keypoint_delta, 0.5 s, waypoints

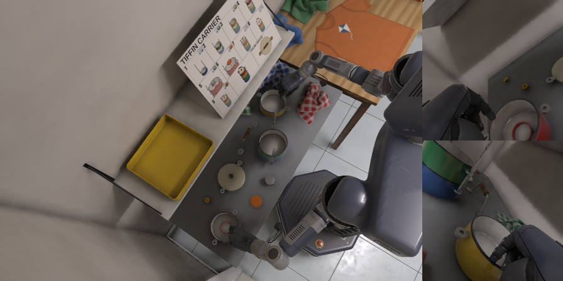R 183 1439 745, -27 95 -14, -85 -31 -43, 14, tips 15 26 125, 15 67 126, 6 44 75, -10 40 66, -21 39 59. L -67 1349 84, -27 95 14, 84 30 -45, 24, tips 15 -20 125, 15 -74 126, 6 -43 74, -10 -40 66, -21 -39 60. Base. Camera 1484, -12 93 34, 99 13 0

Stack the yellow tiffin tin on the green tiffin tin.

R500499500488496494512505506t500510500i501489500m500500500r500500500l500499500 L500500499497498502505501498t500500500i500501500m500500500r500499499l500500500 B499500500
